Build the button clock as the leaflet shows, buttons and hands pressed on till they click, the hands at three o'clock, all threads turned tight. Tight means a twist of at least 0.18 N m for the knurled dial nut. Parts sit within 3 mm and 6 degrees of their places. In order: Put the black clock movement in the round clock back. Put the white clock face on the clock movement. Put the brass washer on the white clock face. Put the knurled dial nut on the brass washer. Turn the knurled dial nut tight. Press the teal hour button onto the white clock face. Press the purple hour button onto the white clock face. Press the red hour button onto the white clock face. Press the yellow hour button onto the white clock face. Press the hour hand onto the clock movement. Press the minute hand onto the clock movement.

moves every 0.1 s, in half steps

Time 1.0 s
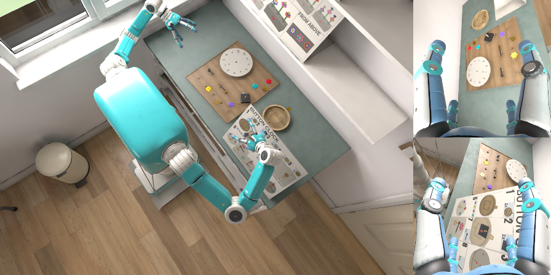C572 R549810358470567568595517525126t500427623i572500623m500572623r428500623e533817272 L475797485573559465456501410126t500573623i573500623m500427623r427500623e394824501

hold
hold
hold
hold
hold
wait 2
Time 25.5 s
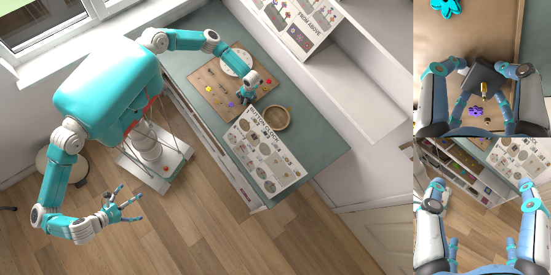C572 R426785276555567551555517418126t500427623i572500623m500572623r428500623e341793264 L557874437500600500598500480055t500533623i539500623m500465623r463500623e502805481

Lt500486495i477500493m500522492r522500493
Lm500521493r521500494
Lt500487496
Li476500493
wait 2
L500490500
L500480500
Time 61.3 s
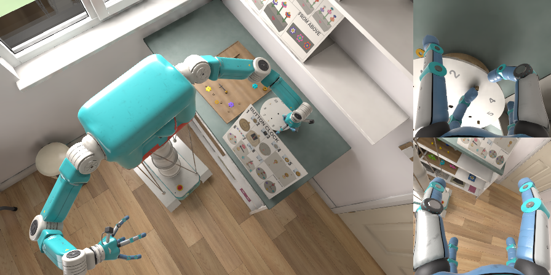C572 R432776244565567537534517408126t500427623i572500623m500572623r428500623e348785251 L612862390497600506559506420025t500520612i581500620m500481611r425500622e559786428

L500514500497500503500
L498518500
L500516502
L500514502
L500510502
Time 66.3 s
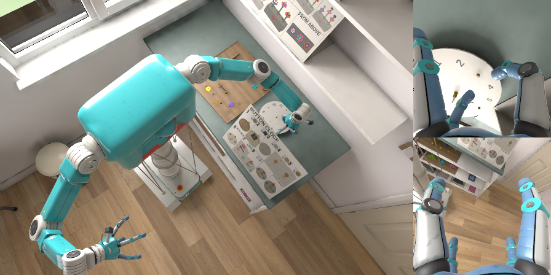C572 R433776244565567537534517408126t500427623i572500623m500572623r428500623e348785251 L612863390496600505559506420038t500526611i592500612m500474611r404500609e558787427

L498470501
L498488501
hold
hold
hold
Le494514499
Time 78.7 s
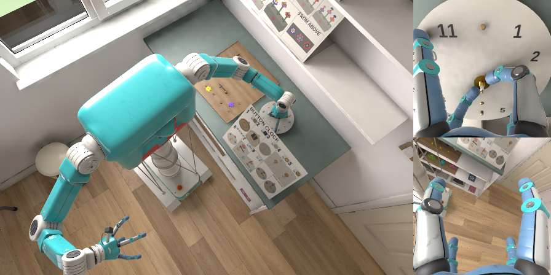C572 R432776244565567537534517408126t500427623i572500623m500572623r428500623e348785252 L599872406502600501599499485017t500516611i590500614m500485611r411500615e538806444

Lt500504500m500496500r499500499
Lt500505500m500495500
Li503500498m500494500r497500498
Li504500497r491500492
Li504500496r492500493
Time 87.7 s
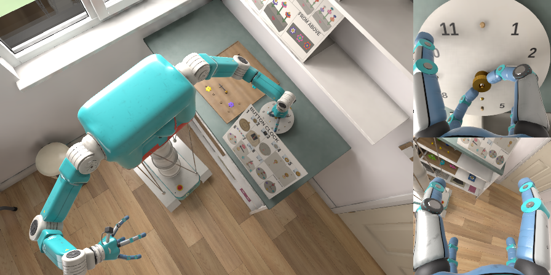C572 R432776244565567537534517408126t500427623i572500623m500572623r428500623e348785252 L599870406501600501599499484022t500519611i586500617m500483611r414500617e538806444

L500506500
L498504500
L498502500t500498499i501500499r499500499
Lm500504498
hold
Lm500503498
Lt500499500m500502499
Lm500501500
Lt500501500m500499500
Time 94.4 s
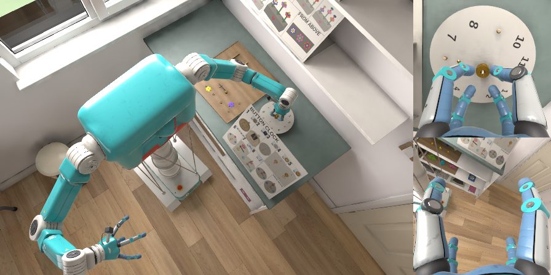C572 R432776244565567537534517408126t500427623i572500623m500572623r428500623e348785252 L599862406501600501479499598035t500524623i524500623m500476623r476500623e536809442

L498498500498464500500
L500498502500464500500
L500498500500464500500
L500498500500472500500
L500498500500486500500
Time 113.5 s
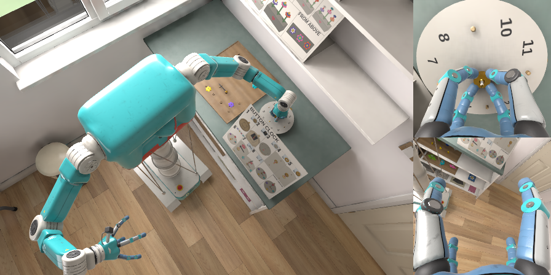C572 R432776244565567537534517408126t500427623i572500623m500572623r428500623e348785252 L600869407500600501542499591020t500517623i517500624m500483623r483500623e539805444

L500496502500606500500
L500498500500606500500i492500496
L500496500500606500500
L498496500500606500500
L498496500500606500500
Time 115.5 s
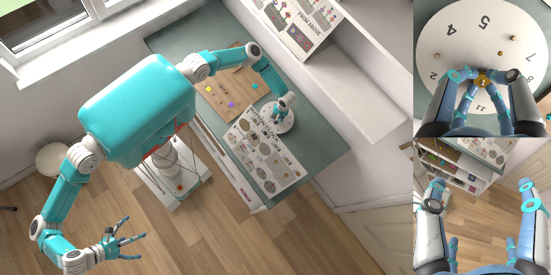C572 R432776244565567537534517408126t500427623i572500623m500572623r428500623e348785252 L600869407501600501403501477020t500516623i517500623m500483623r483500623e549786449

L498498500500608500500
L500496500500598502500t500496498i493500497m500506497r506500498
L500496500500560502500t500499499i498500499m500502499r502500499
L500496500500522500500t500501500i501500500m500499500r499500500
Lt500502500i502500500m500498500r498500500
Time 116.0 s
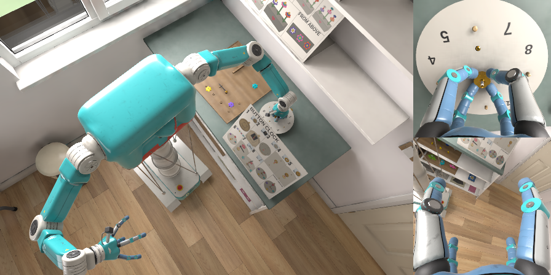C572 R432776244565567537534517408126t500427623i572500623m500572623r428500623e348785252 L600869407500600501406500534023t500518623i518500623m500482623r482500623e551784449

Lt500503500i503500500m500496500r497500500
Lt500503500i504500500m500496500r497500500
Lt500503500i504500500
Lr498500500
L498498501
Lr499500500
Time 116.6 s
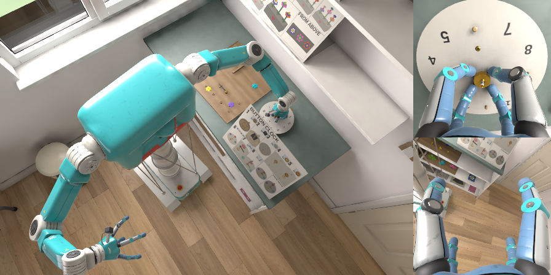C572 R432776244565567537534517408126t500427623i572500623m500572623r428500623e348785252 L600869407501600501406500534031t500522623i522500623m500478623r479500623e551784449

L500498502500492500500
L500498500500456500500
L500498500500416500500e494514501
L500498502500398500500
L498498501500394500500
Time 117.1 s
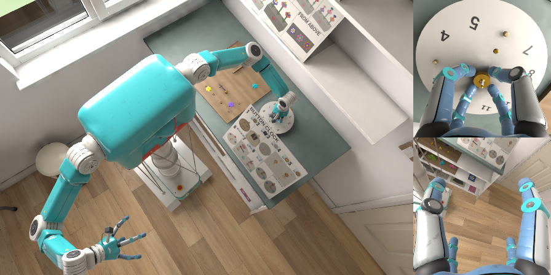C572 R432776244565567537534517408126t500427623i572500623m500572623r428500623e348785251 L600869407500600501404501472031t500522623i523500623m500478623r478500623e550786449

L500496500500394498500
L498498500498394500500
L498498501498394500500e489518502
L500498502500394500500
L500498500500394500500
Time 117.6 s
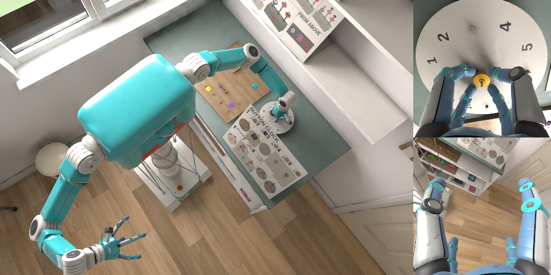C572 R432775244565567537534517408126t500427623i572500623m500572623r428500623e348785252 L600869407500600501473501404031t500522623i523500623m500478623r478500623e548789449

L500498500500394498500
L500498502500394500500
L498498501500394500500e488520497
L498498500500394500500
L500498500500394498500
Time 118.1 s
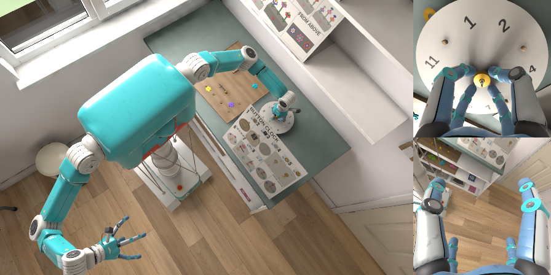C572 R432775244565566537534517408126t500427623i572500623m500572623r428500623e348785252 L600869407500600501567501426031t500522623i523500623m500478623r478500623e546793449

L500498500500394498500
L498498500498394500500
L500496502498394500500e487524495
L500498502500394500500
L500498500500394500500
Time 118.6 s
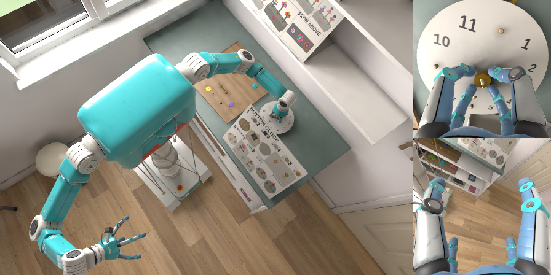C572 R432776244565566537534517408126t500427623i572500623m500572623r428500623e348785252 L600869407500600501598499518031t500522623i523500623m500478623r478500623e543798448

L500498500500394500500
L500498500500394500500
L500498502500394500500e484528488
L500498500500394500500
L498498500500394500500
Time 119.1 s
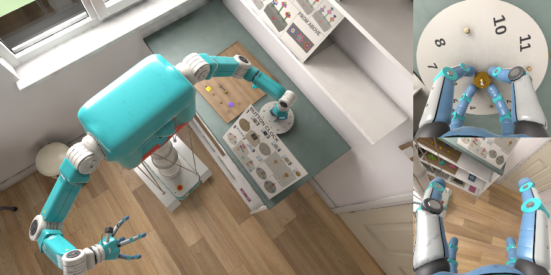C572 R432776244565567537534517408126t500427623i572500623m500572623r428500623e348785252 L600869407500600501537499593031t500522623i523500623m500478623r478500623e539805445

L500496500500394498500
L500498502500394500500
L500498502500394500500e483528477
L500498500500402500500
L498498500500440500500
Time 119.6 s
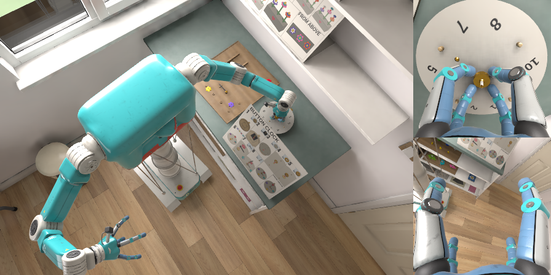C572 R432776244565567537534517408126t500427623i572500623m500572623r428500623e348785251 L600869407500600501447499585031t500522623i523500623m500478623r478500623e536811439

hold
L500498502500498500500
hold
L500496500
L500494498
Lt500496500i495500500m500505500r504500500
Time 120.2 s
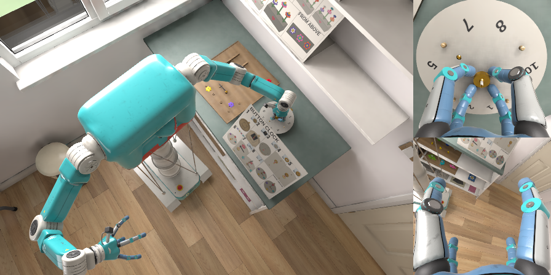C572 R432776244565567537534517408126t500427623i572500623m500572623r428500623e348785251 L600869407500600501444499583031t500522623i523500623m500478623r478500623e535812439

L500496500t500495500i494500500r505500500
Lt500495500m500505500r505500500
Lt500495500i494500500m500506500r505500500
Lt500499500i498500500m500504500r503500500
Lt500489495i484500492m500516492r515500492
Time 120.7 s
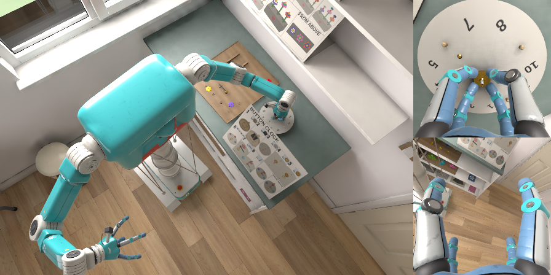C572 R432776244565566537534517408126t500427623i572500623m500572623r428500623e348785252 L600869406500600501444499583022t500518624i518500624m500483624r482500624e535812439

Lt500479487i470500480m500529480r529500481
Lt500472480i462500468m500537468r537500469
Li464500470m500535471r535500472
L500506502t500479484i467500472m500531474
L500510502
L500512502
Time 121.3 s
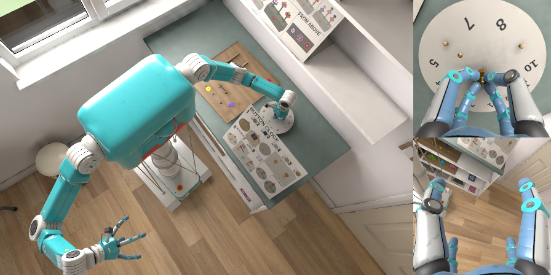C572 R432776244565566537534517408126t500427623i572500623m500572623r428500623e348785252 L600868406501600501444500583011t500512621i513500622m500488621r486500622e536812439

L500516502500500500500
hold
hold
L500516502502542500500
L500516502502584500500
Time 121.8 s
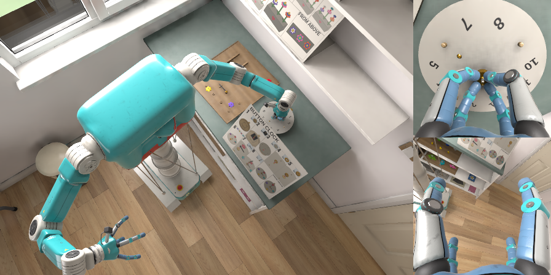C572 R432776244565566537534517408126t500427623i572500623m500572623r428500623e348785252 L600868406501600501455500589011t500512621i514500622m500488621r486500622e536811440

L500516502501598502500
L500516502501600502500
L500516502500600500500
L500516502500600500500e506486510
L500516502502600500500e507488506
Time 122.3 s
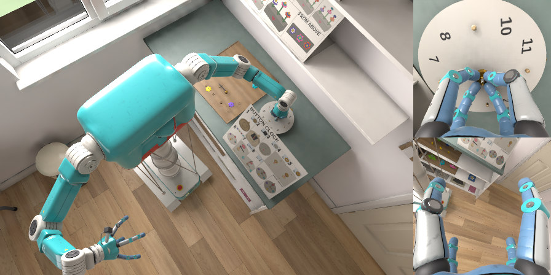C572 R432775244565566537534517408126t500427623i572500623m500572623r428500623e348785252 L600868406501600500545499589011t500512621i514500622m500488621r486500622e540804445

L501516502502600500500e511486507
L502516500502600500500
L502516500502598500500
L502516500500582500500
L502516500500564500500
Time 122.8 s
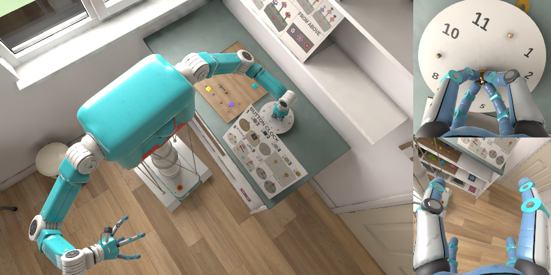C572 R432776244565566537534517408126t500427623i572500623m500572623r428500623e348785251 L600868406500600501597499523012t500513621i514500622m500488621r486500622e543799447

L502516500500554500500
L500516500500552500500
L500516500500554500500
L500516500500554500500
L500516500500554500500
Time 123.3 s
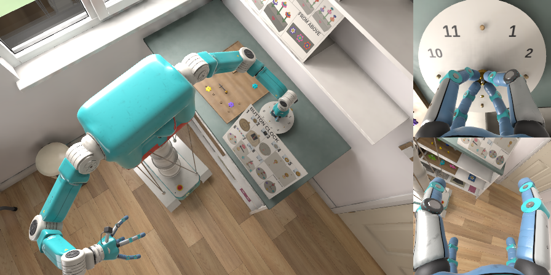C572 R432776244565566537534517408126t500427623i572500623m500572623r428500623e348785251 L600868407500600501596500473012t500513621i514500622m500488621r486500622e545795448

L500516500500554500500
L500516498500552500500e499504496
L500516498500552500500
L500516498500554500500
L500516498500554500500
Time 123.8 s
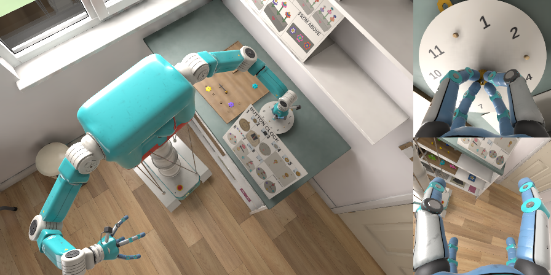C572 R432775244565566537534517408126t500427623i572500623m500572623r428500623e348785252 L600868407500600501572501430012t500513621i514500622m500488621r486500622e546793448

L500516498500554500500
L500516498500554500500
L500516498500554500500
L499516498500554500500
L499516498500554500500
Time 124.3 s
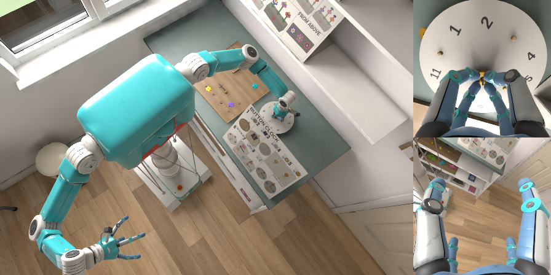C572 R432776244565566537534517408126t500427623i572500623m500572623r428500623e348785252 L600868407501600502530501405012t500513621i514500622m500488621r486500622e547791449

L499516498498554500500
L499516498498554500500
L499516498500554502500
L499516498500554502500
L499516498500552500500e497508497
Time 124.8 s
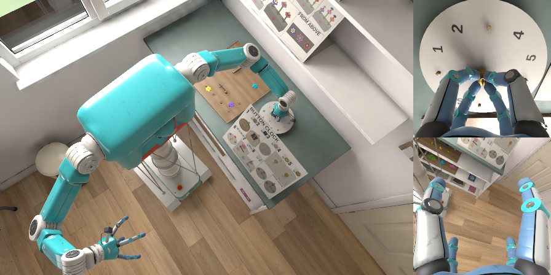C572 R432776244565566537534517408126t500427623i572500623m500572623r428500623e348785252 L600868407501600501482501402012t500513621i514500622m500488621r486500622e548788449

L499516498500542500500
L497516497500528500500
L497516497500522502500
L502500500500494502500
hold
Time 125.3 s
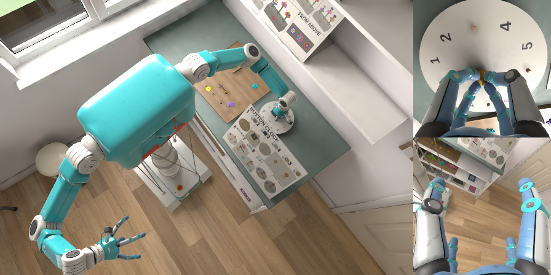C572 R432776244565566537534517408126t500427623i572500623m500572623r428500623e348785252 L600868407500600502465502406012t500513621i514500622m500488621r486500622e549788449

hold
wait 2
L500500500t500480486i469500475m500529476r531500476
L500498500t500490493i481500487m500517488r518500488
L500496500t500505500i501500498m500498499r499500499
L500494500t500511502i510500501m500489501r490500501
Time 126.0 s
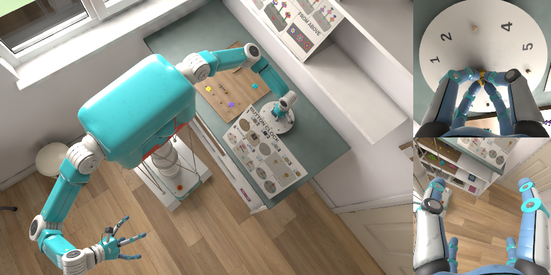C572 R433775244565567537534517408126t500427623i572500623m500572623r428500623e348785251 L600868407500600502466502406013t500514620i514500621m500487621r486500621e549788449

L500486500t500513503i512500502m500487502r488500502
L500480500t500509503
L500474502t500503501i505500501m500495502r495500501
L500468502i501500500m500499501r499500500
L498470501
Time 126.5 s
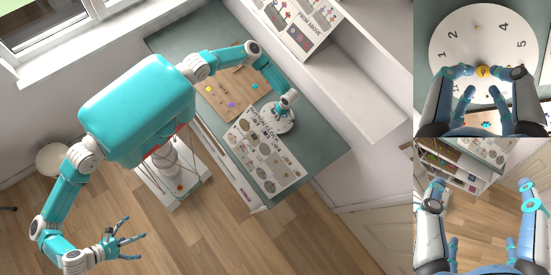C572 R432775244565567537534517408126t500427623i572500623m500572623r428500623e348785251 L601862407500600501467502406035t500524623i524500623m500476623r476500623e549785451

L498478500t500499500
L500488500
hold
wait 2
Lt500507502i510500503m500493502r490500503
Lt500523504i533500504m500477504r465500503
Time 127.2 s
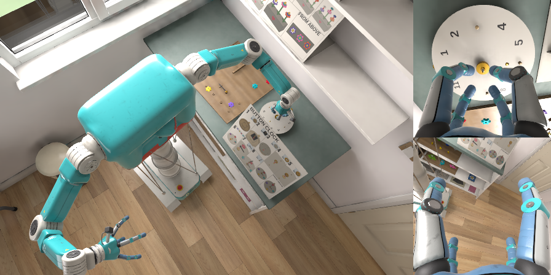C572 R432776244565566537534517408126t500427623i572500623m500572623r428500623e348785252 L601860407500600501466502406036t500525624i525500624m500475624r475500623e549783452

Lt500539502i555500496m500461502r443500495
Lt500539499i560500485m500458498r441500485
Li543500482m500469496r458500483
Lt500515496i523500486r478500487
Li509500493r489500492
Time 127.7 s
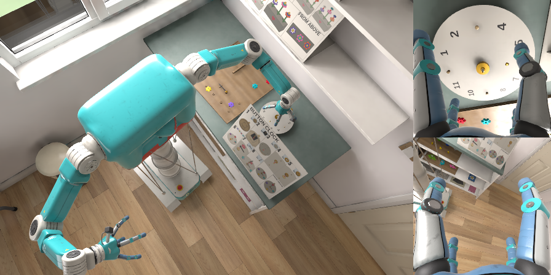C572 R432776244565566537534517408126t500427623i572500623m500572623r428500623e348785252 L601860407500600501466501406126t500569625i590500614m500429624r409500613e549783452

Li505500495m500498499
L498498501500496498500t500496500i505500495m500504499
L494498509500474498500t500487500m500512499
L491498519500452500500
L489498522498442500500t500490499m500510499
